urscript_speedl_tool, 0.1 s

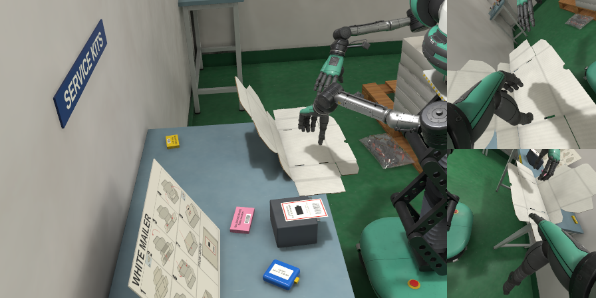R 373 929 1776, 1 100 2, -49 2 -87, 96, tips 17 -31 114, 26 143 97, 4 153 102, -18 145 97, -39 123 85. L 240 892 1405, -8 100 -2, 22 -1 -98, 67, tips 15 -6 124, 21 -88 125, 4 -88 125, -13 -89 121, -27 -87 110. Base. Camera 1830, -4 55 83, 100 7 0

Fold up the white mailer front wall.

speedl(in_tool([0.132, -0.012, 0.114, -0.26, 0.15, -0.05]), a=5) # right
rq_move(0) # right
set_thumb([0.000, 0.000, 0.000]) # right
set_index([0.000, 0.000, 0.000]) # right
set_middle([0.000, 0.000, 0.000]) # right
set_ring([0.000, 0.000, 0.000]) # right
set_little([0.000, 0.000, 0.000]) # right
speedl(in_tool([-0.080, -0.094, 0.046, 0.00, 0.00, 0.00]), a=5) # left
rq_move(85) # left
set_thumb([0.000, 0.000, 0.000]) # left
set_index([0.000, 0.000, 0.000]) # left
set_middle([0.000, 0.000, 0.000]) # left
set_ring([0.000, 0.000, 0.000]) # left
set_little([0.000, 0.000, 0.000]) # left
set_base([0.000, 0.000, 0.00])
